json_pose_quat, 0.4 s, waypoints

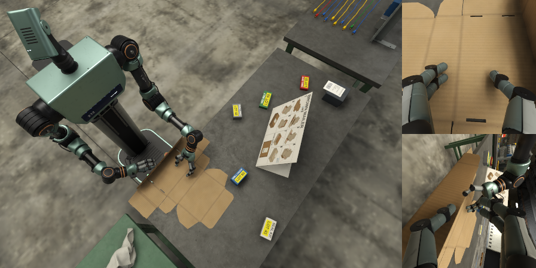R 376 -51 902, 44 81 -39, 19 34 92, 44, tips 0 -34 146, 12 27 146, -12 27 146. L 502 48 822, 7 -65 -76, -100 -2 -7, 78, tips 0 48 146, 12 -47 147, -12 -48 146. Base. Camera 860 -93 2093, -30 28 -91, 76 64 -6
{"right": {"position": [0.376, -0.051, 0.902], "rotation": [0.135, 0.204, 0.807, 0.537], "gripper": 0.044, "thumb": [0.000, -0.034, 0.146], "index": [0.012, 0.027, 0.146], "middle": [-0.012, 0.027, 0.146]}, "left": {"position": [0.502, 0.048, 0.822], "rotation": [0.218, 0.661, -0.664, 0.273], "gripper": 0.078, "thumb": [0.000, 0.048, 0.146], "index": [0.012, -0.047, 0.147], "middle": [-0.012, -0.048, 0.146]}, "base": [0.000, 0.000, 0.000]}

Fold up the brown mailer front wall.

{"right": {"position": [0.336, -0.053, 0.920], "rotation": [0.160, 0.230, 0.787, 0.551], "gripper": 0.042, "thumb": [0.000, -0.031, 0.145], "index": [0.012, 0.027, 0.147], "middle": [-0.012, 0.027, 0.147]}, "left": {"position": [0.498, 0.050, 0.811], "rotation": [0.210, 0.659, -0.669, 0.271], "thumb": [0.000, 0.050, 0.146], "middle": [-0.012, -0.042, 0.147]}}
